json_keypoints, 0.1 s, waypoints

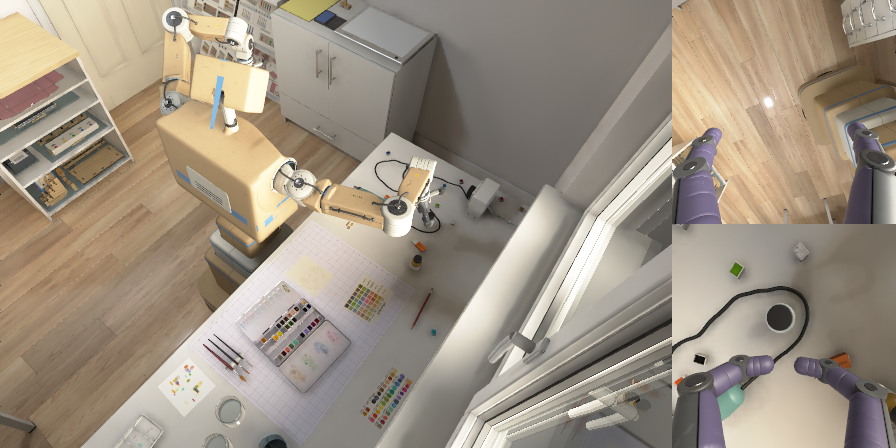R 368 -558 81, 20 -13 -97, -59 -81 -2, 18, tips 0 -17 130, 0 17 130. L 370 291 192, 0 0 -100, -34 -94 0, 126, tips 0 75 146, 0 -74 147. Base. Camera -565 -837 1406, 45 32 -84, 61 -79 2
{"right": {"points": [343.3, -542.6, 197.8, 378.9, -542.4, 81.6, 356.5, -572.9, 80.9], "thumb": [0.0, -17.4, 129.7], "index": [0.0, 17.0, 130.4]}, "left": {"points": [369.6, 291.0, 311.9, 344.7, 222.4, 191.9, 394.7, 359.7, 192.0], "thumb": [0.0, 74.6, 146.0], "index": [0.0, -74.1, 146.5]}, "base": [0.0, 0.0, 0.000]}

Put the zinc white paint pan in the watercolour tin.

{"right": {"points": [378.4, -589.4, 197.8, 420.5, -578.7, 84.0, 404.6, -617.5, 82.2], "thumb": [0.0, -19.0, 129.7], "index": [0.0, 19.5, 130.4]}, "left": {"points": [370.1, 290.8, 311.7, 345.1, 222.1, 191.8, 395.2, 359.3, 191.7]}}
